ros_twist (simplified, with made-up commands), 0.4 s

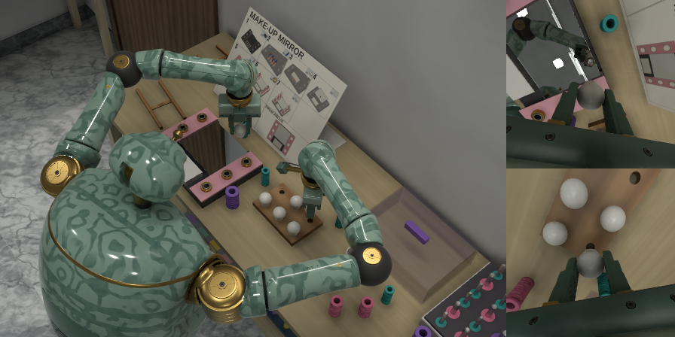R 526 -205 81, 1 0 -100, 87 50 1, 34. L 591 84 130, 0 0 -100, 63 -78 0, 34. Base. Camera -292 -646 1438, 48 37 -79, 61 -79 0

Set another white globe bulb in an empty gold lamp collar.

right_twist: {linear: {x: -0.040, y: 0.120, z: 0.102}, angular: {x: 0.00, y: 0.01, z: 1.40}}
right_gripper: {position: 0.031}
left_twist: {linear: {x: -0.103, y: 0.220, z: -0.002}, angular: {x: 0.00, y: 0.00, z: 0.58}}
left_gripper: {position: 0.031}
cmd_vel: {linear: {x: 0.000, y: 0.000}, angular: {z: 0.000}}
